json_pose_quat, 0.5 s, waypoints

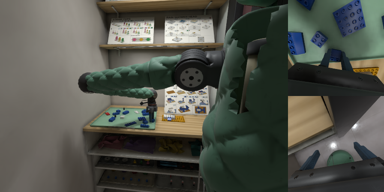R 423 -61 24, 34 0 -94, 0 -100 0, 110. L 559 538 23, 0 0 -100, 99 -13 0, 30. Base. Camera -505 241 472, 92 31 -22, 32 -95 0
{"right": {"position": [0.423, -0.061, 0.024], "rotation": [0.001, 0.985, 0.000, 0.173], "gripper": 0.110}, "left": {"position": [0.559, 0.538, 0.023], "rotation": [0.002, 0.750, 0.661, 0.000], "gripper": 0.030}, "base": [0.000, 0.000, 0.000]}

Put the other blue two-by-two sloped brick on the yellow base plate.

{"right": {"position": [0.423, -0.061, 0.025]}, "left": {"position": [0.569, 0.530, 0.061], "rotation": [-0.002, 0.773, 0.634, 0.001], "gripper": 0.020}}
